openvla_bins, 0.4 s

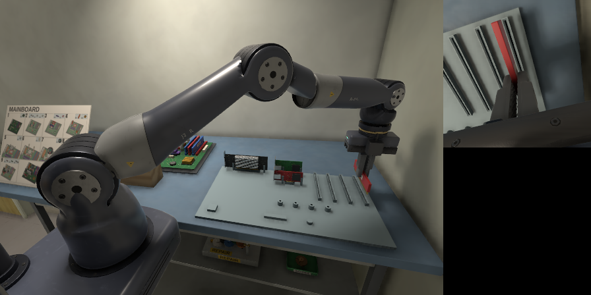R 406 72 611, 7 90 43, 96 6 -28, 5. Base. Camera 424, -7 -90 -42

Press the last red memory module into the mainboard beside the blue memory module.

78 82 142 128 128 128 1 128 128 128
